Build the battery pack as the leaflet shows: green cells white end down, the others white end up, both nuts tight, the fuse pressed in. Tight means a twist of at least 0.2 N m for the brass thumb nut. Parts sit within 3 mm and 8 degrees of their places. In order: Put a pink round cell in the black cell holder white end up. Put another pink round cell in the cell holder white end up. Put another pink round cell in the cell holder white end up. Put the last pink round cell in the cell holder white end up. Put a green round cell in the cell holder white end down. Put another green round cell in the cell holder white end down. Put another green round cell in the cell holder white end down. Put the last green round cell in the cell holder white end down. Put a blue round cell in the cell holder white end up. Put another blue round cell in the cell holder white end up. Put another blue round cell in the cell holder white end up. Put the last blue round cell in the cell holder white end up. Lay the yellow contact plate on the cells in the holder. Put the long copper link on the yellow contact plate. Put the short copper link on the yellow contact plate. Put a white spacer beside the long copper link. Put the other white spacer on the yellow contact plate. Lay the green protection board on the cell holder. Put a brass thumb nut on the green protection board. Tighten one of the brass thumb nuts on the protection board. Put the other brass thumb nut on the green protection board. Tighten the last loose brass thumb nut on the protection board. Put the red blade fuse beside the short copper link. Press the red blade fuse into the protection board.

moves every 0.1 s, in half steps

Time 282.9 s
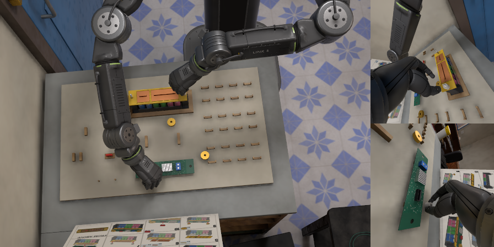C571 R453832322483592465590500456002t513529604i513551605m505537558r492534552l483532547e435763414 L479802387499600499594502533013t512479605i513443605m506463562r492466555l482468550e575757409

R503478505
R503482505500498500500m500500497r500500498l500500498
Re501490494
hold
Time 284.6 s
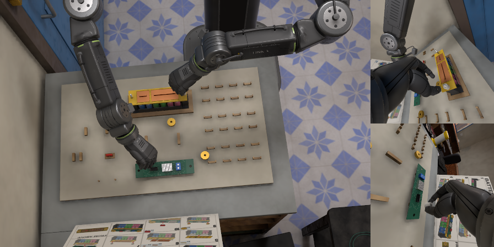C571 R450820336483592464590500457003t513529604i513551605m505538552r492535547l482534543e419751424 L479802387499600499594502533013t512479605i513443605m506463562r492466555l482468550e575757409

R474448646e407448614
R475450650501498496500e420456621
R475450652501498496500
R475452650
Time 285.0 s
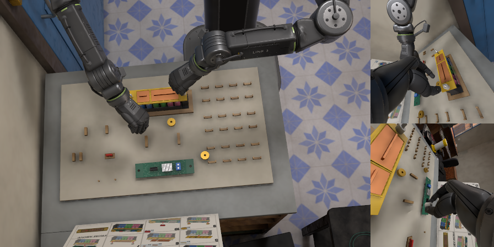C571 R445811360485592463590497457002t513529604i513551605m505538552r492535547l482534543e404743444 L479802387499600499594502533013t512479605i513443605m506463562r492466555l482468550e575757409

R474456646
R477464630
R481472610500498498500
R488488581
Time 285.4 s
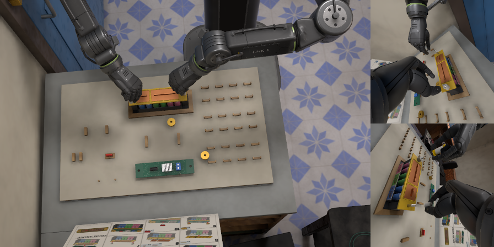C571 R441806381486592462591496458002t513529604i513551605m505538552r492535547l482534543e397740466 L479802387499600499594502533013t512479605i513443605m506463562r492466555l482468550e575757409

R494504552
R497512528502500498500
hold
hold
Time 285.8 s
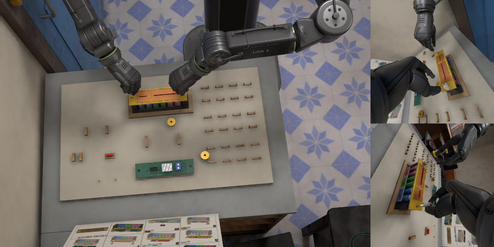C571 R440807385487592463591496458002t513529604i513551605m505538552r492535547l482534543e397739472 L479802387499600499594502533013t512479605i513443605m506463562r492466555l482468550e575757409

hold
R504498503
hold
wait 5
R502500500
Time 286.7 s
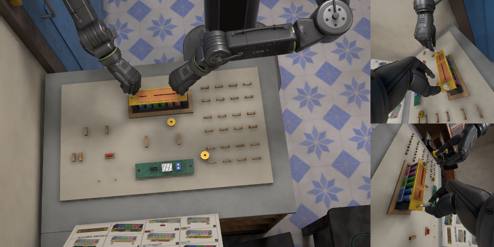C571 R440807385487592463591496458002t513529604i513551605m505538552r492535547l482534543e397739472 L479802387499600499594502533013t512479605i513443605m506463562r492466555l482468550e575757409

hold
hold
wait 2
R504500503498500500500
R504502503
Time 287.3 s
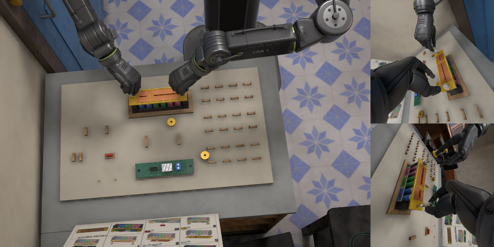C571 R440808385487592463591496458002t513529604i513551605m505538552r492535547l482534543e397739472 L479802387499600499594502533013t512479605i513443605m506463562r492466555l482468550e575757409

R502504502498500502500
R502506502
R502508502
R504510503
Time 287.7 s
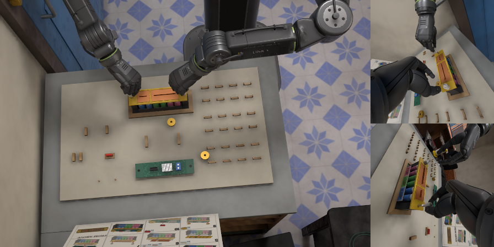C571 R440809385486592462591496458002t513529604i513551605m505538552r492535547l482534543e397739472 L479802387499600499594502533013t512479605i513443605m506463562r492466555l482468550e575757409

R504510503
R502510502
R502510502
R502510502
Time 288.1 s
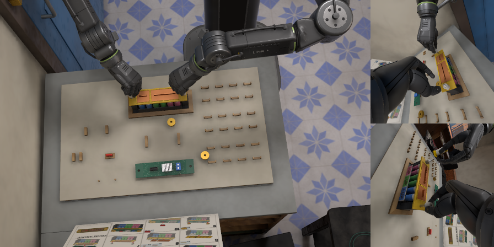C571 R440811385486592462591496458002t513529604i513551605m505538552r492535547l482534543e397739471 L479802387499600499594502533013t512479605i513443605m506463562r492466555l482468550e575757409

R502512502
R502512502
R504510503
R504510503
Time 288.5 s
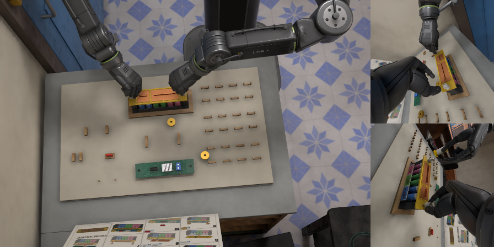C571 R440813385486592462591496458002t513529604i513551605m505538552r492535547l482534543e397740470 L479802387499600499594502533013t512479605i513443605m506463562r492466555l482468550e575757409

R504510503
R502510502
hold
hold
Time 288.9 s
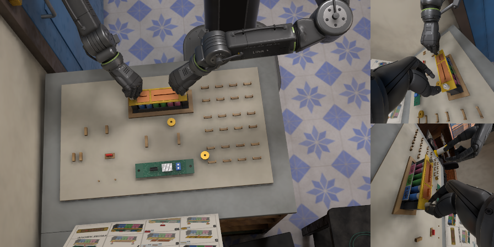C571 R440815385486592462591496458002t513529604i513551605m505538552r492535547l482534543e397740469 L479802387499600499594502533013t512479605i513443605m506463562r492466555l482468550e575757409

R504500503t503511497r499501499l500501500
hold
hold
hold
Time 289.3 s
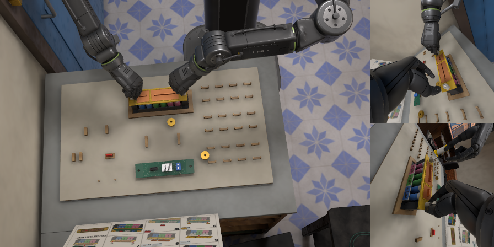C571 R440815385486592462591496458003t514529605i513551605m505538552r491536547l482535542e397740469 L479802387499600499594502533013t512479605i513443605m506463562r492466555l482468550e575757409

Rt501506498i501494498
Rt499500500i500499500
Rt500499500i500501500
Rt500498500i500502500
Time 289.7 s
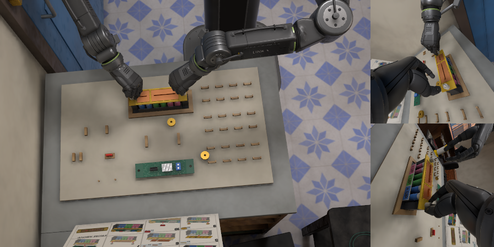C571 R440815385486592462591496458004t513528605i513552606m505538552r491536547l482535542e397740469 L479802387499600499594502533013t512479605i513443605m506463562r492466555l482468550e575757409

Rt501498500i500502500
Rt501497500i500503500
Rt500495500i500506500m500499504r500499503l500500502
Ri499507500m500499503l501498504
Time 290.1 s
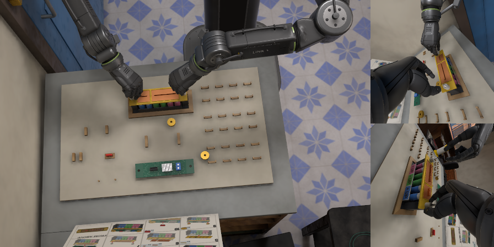C571 R440815385486592462591496458009t514524605i513554605m505538553r491536547l481535543e397740469 L479802387499600499594502533013t512479605i513443605m506463562r492466555l482468550e575757409

Rt499497500i499506500m500499507r500498506l501497504
Ri499503500m500499506r500500504l500499503
R502490500i500499500m500500505r500500502l500500503
R502474502m500500503r500500502
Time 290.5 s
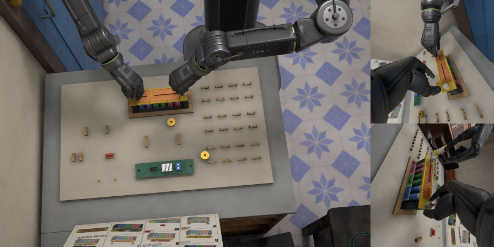C571 R440815385486592462591496458014t513522605i512560605m505536560r491535552l482533547e397740469 L479802387499600499594502533013t512479605i513443605m506463562r492466555l482468550e575757409

R505460495503494496500i500498500
R509448483510484490500r500500502l500500501
R519448467519470483500i500499500m500500501
R526450448528458479500r500500501
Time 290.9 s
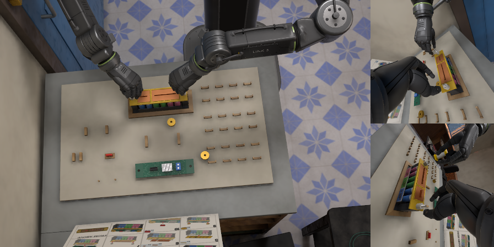C571 R441808383493594466593494464013t513521605i513558605m505536562r491534554l482533549e397740468 L479802387499600499594502533013t512479605i513443605m506463562r492466555l482468550e575757409

R534458437533452478500l501500501
R537466436531456477500e532502376
R535480448524466482500
R525496464516478489500l500499500
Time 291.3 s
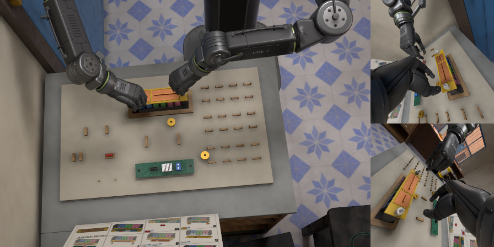C571 R447803373511598484598487487013t513521605i513558605m505536562r491534555l482533550e402740449 L479802386499600499594501533013t512479605i513443605m506463562r492466555l482468550e575757409

R516506483509488494500
R507508493
R504504499500498500500
hold
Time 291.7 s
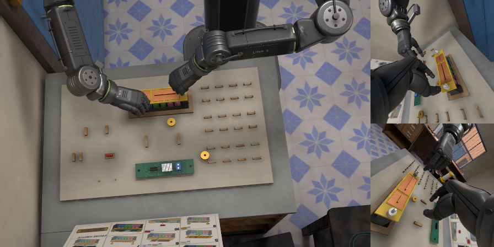C571 R448804371515598489598484492013t513521605i513558605m505536562r491534555l482532550e404741443 L479802387499600499594502533013t512479605i513443605m506463562r492466555l482468550e575757409

hold
R502498502
hold
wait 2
R499498504
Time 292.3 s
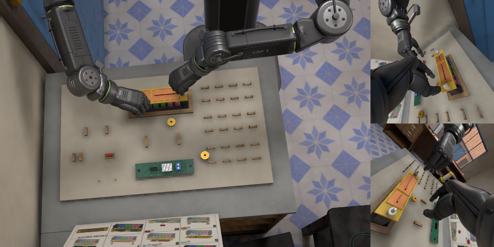C571 R448804370514598488599485492013t513521605i513558605m505536562r491534555l482532550e404741443 L479802387499600499594502533013t512479605i513443605m506463562r492466555l482468550e575757409

hold
hold
R502498502
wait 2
R502494502 L502494502
R502484502e503484494 L502484502e498484500
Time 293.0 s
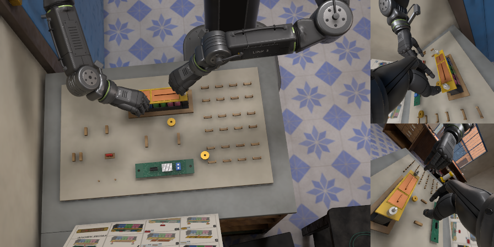C571 R448804371514598488599485492013t513521605i513558605m505536562r491534555l482532550e404741443 L479802387499600499594502533013t512479605i513443605m506463562r492466555l482468550e575757409

R502468502e503468494 L502468502e498466500
R504450503e503454494 L504452503e498452500
R504436503e501446496 L504436503e498442500
R504430503e500442498 L504432503e498440500
